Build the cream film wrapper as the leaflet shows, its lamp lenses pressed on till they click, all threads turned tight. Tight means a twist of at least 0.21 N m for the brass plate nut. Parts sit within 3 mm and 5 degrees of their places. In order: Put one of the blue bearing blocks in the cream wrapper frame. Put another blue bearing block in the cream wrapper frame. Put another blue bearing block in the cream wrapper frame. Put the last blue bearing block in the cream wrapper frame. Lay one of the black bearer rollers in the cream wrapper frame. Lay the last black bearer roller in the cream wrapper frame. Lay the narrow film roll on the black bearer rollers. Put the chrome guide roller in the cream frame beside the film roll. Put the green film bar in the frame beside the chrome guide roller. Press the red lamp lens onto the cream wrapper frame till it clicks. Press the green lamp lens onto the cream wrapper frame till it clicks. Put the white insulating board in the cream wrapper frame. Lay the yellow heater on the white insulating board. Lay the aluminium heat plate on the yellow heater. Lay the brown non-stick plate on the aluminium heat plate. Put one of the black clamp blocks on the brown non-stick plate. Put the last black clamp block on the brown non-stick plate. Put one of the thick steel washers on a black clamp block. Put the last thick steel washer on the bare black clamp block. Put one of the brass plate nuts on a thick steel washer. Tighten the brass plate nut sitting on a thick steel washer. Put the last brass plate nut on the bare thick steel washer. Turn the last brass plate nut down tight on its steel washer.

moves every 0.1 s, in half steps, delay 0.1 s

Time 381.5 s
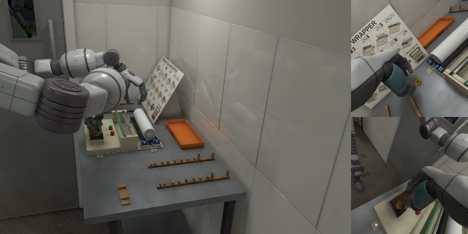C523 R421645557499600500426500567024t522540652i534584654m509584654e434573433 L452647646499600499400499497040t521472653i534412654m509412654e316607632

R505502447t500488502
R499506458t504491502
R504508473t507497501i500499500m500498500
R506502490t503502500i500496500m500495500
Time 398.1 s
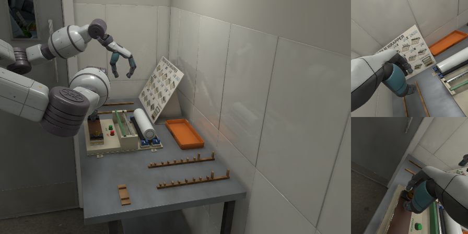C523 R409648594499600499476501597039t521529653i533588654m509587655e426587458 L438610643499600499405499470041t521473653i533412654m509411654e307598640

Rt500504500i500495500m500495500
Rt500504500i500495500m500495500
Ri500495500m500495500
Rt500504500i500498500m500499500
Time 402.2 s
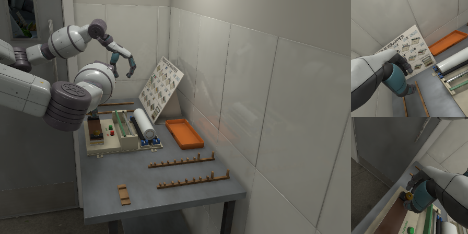C523 R409644594499600499454500589036t521530653i534586655m509586655e427584461 L438610643499600499405499470041t521473653i533412654m509411654e307598640

R496502502t501503500i500498500m500498499
R474502508501498498500t500501500m500498500
R453502517501496498500t500501500m500499500e496498519
R455500529500494500500
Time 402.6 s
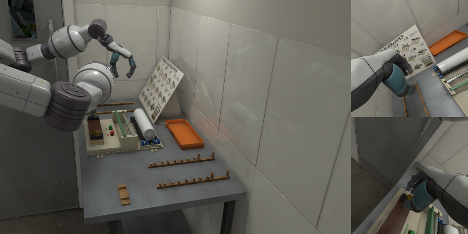C523 R406644595500600500453500588034t521530653i534585655m509585655e427584462 L438610643499600499405499470041t521473653i533412654m509411654e307598640

R473498542
R501502547500496500500t499504499
R524502542500494500500t498504499
R543500521500494500500t495503499
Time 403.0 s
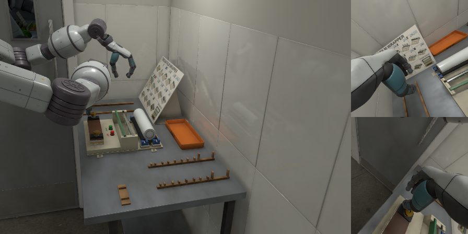C523 R401644604499600499450500586031t526533653i534584655m509584655e424584470 L438610643499600499405499470041t521473653i533412654m509411654e307598640

R550502497500494500500t494499500
R542502471t495496501
R523504456501496498500t497493501
R496504451500494500500t500491502e513502454
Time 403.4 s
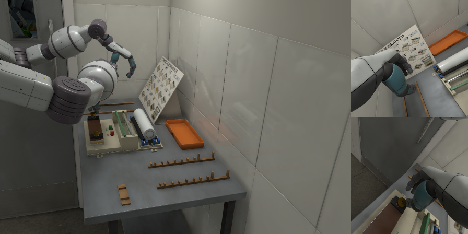C523 R410644602499600499447500585026t518538652i534584655m509584655e424583472 L438611644499600499405499470041t521473653i533412654m509411654e307598640

R469502459500494500500t503492502e511502462
R454500480500496500500t506496501e503504483
R450500506500496500500t507500500e495504509
R465500533499494502500t505503500e490500533
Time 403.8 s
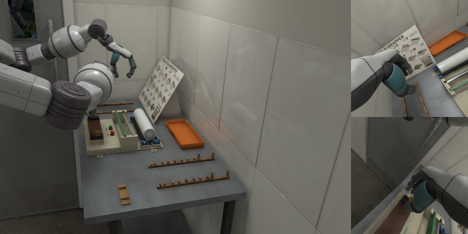C523 R404645596500600500444500583038t520526654i534584655m509584655e426584464 L438610643499600499405499470041t521473653i533412654m509411654e307598640

R485502545499494502500t502506499
R513500542500496500500t500505499
R536500533500496500500t497505499
R551500509500494500500t494502500
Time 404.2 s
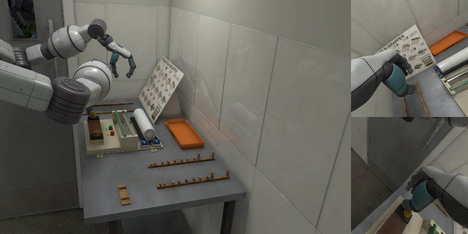C523 R401645604499600500441500580030t528534653i534584655m509584655e423584473 L438610644499600499405499470041t521473653i533412654m509411654e307598640

R549502484500494500500t493497501
R534504462501496498500t494493501
R511504449500496500500t497490502
R484502451500494500500t501489502e512502456
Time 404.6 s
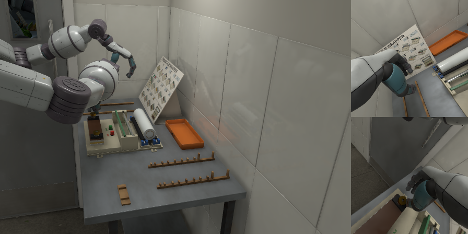C523 R409645601500600500438500578027t516538652i534584655m509584655e424584473 L438611644499600499405499470041t521473653i533412654m509411654e307598640

R460500465500494500500t505493502e508500470
R451498492500496500500t508498501
R455500518499496502500t507502500
R473502538499494502500t504504499
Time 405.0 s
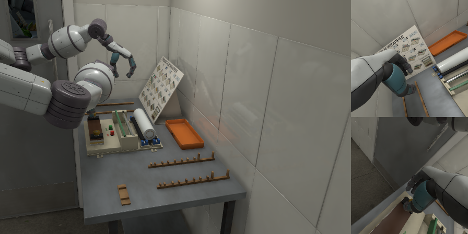C523 R402645596500600500435500576040t521525654i534584655m509584655e425584467 L438610643499600499405499470041t521473653i533412654m509411654e307598640

R498502547500494500500t501506499
R523500539500496500500t498505499
R545500522500494500500t495503499
R551502495500494500500t493499500
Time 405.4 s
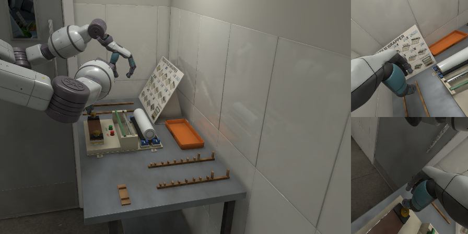C523 R402645604499600500432500573029t527535653i534584655m509584655e422585476 L438610644499600499405499470041t521473653i533412654m509411654e307598640

R544504472500496500500t493495501e511494481
R525504454501496498500t496491502e516496461
R499502446500494500500t500489502e516504454
R472502456500494500500t504491502e511508462
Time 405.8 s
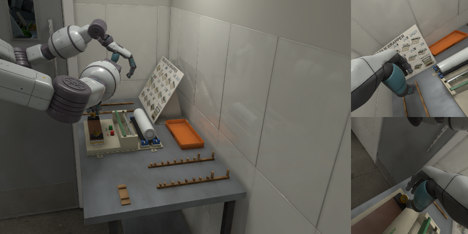C523 R409645599500600500429500570030t514534652i534584655m509584655e424583474 L438611644499600499405499470041t521473653i533412654m509411654e307598640

R454502476500496500500t507497501
R452498507500496500500t507501501
R462500529499496502500t505504500
R486502543497494501500t502505499
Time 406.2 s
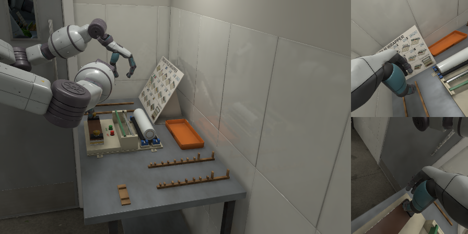C523 R400645596500600500427500568039t523525654i534584655m509584655e424585469 L438610643499600499405499470041t521473653i533412654m509411654e307598640

R512500544500494500500t499506499
R536500530500494500500t496504499
R550502510t494501500
R548502486500496500500t493496500e506490494
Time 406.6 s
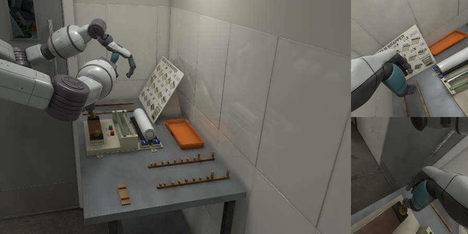C523 R402645604499600499424500565027t526537652i534584655m509584655e421584479 L438610644499600499405499470041t521473653i533412654m509411654e307598640

R537504464501494498500t495493501e514494471
R514504448501494498500t498489502e516502456
R487502446500496500500t502489503e514508452
R464500463499496502500t506494502e506508469
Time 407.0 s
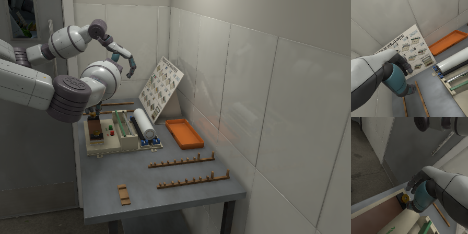C523 R408645597500600500421500562034t513530653i534584655m509584655e423583475 L438611644499600499405499470041t521473653i533412654m509411654e307598640

R451500488499494502500t508500501e500506493
R455500518t506503500
R472500539500496500500t504505499
R499502546500494500500t501505499
